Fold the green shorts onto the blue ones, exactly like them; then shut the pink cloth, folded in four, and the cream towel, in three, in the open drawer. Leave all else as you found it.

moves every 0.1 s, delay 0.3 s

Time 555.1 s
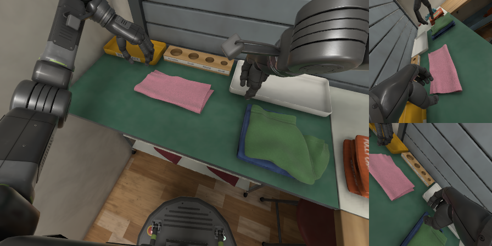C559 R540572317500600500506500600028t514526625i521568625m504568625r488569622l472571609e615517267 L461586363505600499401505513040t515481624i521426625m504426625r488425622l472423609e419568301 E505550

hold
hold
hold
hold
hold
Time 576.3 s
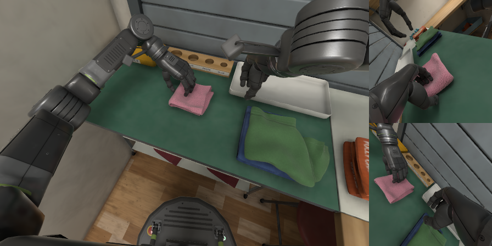C558 R540572318500600501506499600028t514526625i521568625m504568625r488569622l472571609e615517270 L495605347513599494412515545040t515481624i521426625m504426625r487425621l473423609e426574303 E505550

Li500498501
Lm500497501
Li500498501r500499500
hold
Li500497500r500498500
Lm499497501
Lm499496502
Li500497501
hold
Lt500496500i500504500m500504500r500505500l500504500
L501503498i500506500m500505500
L502503498i500506500m500505500r500505500l500504500
L501502498t500497500i500506500m500505500r500505500l500504500
Lt500497500i500506499m500505500r500505500l500504500
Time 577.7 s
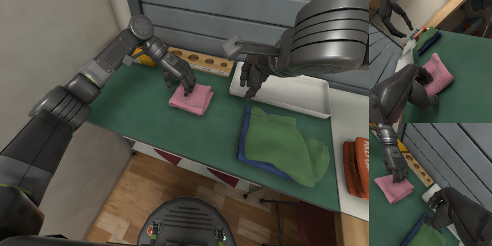C558 R540572318500600501506499600028t514526625i521568625m504568625r488569622l472571609e615517270 L496605347514599494412515545036t515479624i521428626m504428625r488427622l473426609e426574303 E505550

L500503499500500501500t500497500i500506499m500505500r500505500l500504500
L500503499t500497500i500506500m500505500r500506500l500505500
L500503499t500496500m500505500r500506500l500505500
L499503499t500496500i500506500m500505500r500506500l500505500
L499503499t500496500i500507499m500505500r500506500l500506500
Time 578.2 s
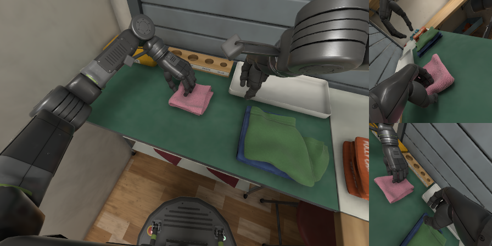C558 R540572318500600501506499600028t514526625i521568625m504568625r488569622l472571609e615517270 L497605346514599494412515545027t515475624i521434626m504434625r488434622l473432609e426574303 E505550

L500504499t500496500i500508499m500506500r500506499l500506500
L500504499t500495500i500503499m500506499r500506499l500506500
L499503499t500495500m500506499r500506500l500506500
L499503499t500493499m500501499r500505500l500506500
L500503499t500492500r500506500l500506500
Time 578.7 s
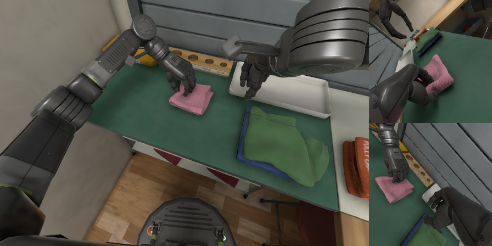C558 R540572318500600501506499600028t514526625i521568625m504568625r488569622l472571609e615517270 L498604346514599494412515545019t515472625i521439626m504439626r487442622l472441610e427574303 E505550

L500503498t501489497i500505499m500503499r500500499l500499500
Lt503473489i499514495m500509497r500500499
L500503498t506458478i499523491m500513495r500500499l500497500
Lt505459476i499523489m501513494
Lt505462478i498522490
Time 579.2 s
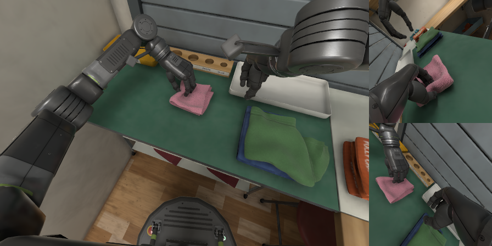C558 R540572318500600501506499600028t514526625i521568625m504568625r488569622l472571609e615517270 L498604346514599494412515545014t515468625i521439625m504440625r487446622l472446610e427574303 E505550

L499502499l500501500
Lt504462478i497522490m500513495r500501500
hold
Li495523490r500501500l500501500
Lt504462477i499524489m501513494r500502500l500501500
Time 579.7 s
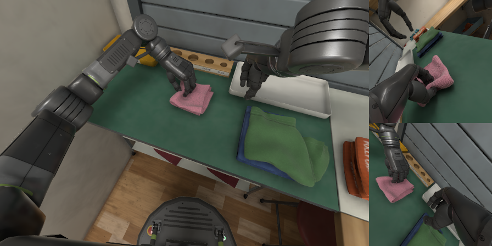C558 R540572318500600501506499600028t514526625i521568625m504568625r488569622l472571609e615517270 L499604346514599494412515545005t520462623i526442625m505442624r487446621l472444610e427574303 E505550

L499503500i500525489
hold
L500499499500500500500
L500499499500500501500t504461477l500501500
L500498499500499502500
L501494498501499503500m500513494
